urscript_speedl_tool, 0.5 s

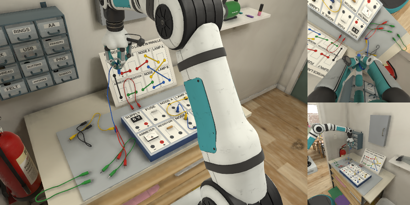R -132 446 777, -2 100 6, -97 0 -24, 3, tips 0 -7 147, 8 -2 146, 6 9 147, -5 9 147, -9 -2 146. Base. Camera 811, 1 63 77, 100 -1 0

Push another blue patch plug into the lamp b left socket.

speedl(in_tool([0.022, -0.072, -0.169, -0.05, -0.20, 0.14]), a=5)
rq_move(255)
set_thumb([0.000, 0.003, -0.004])
set_index([-0.006, 0.001, -0.004])
set_middle([-0.008, -0.011, -0.007])
set_ring([0.004, -0.011, -0.006])
set_little([0.011, 0.001, -0.005])
set_base([0.000, 0.000, 0.000])
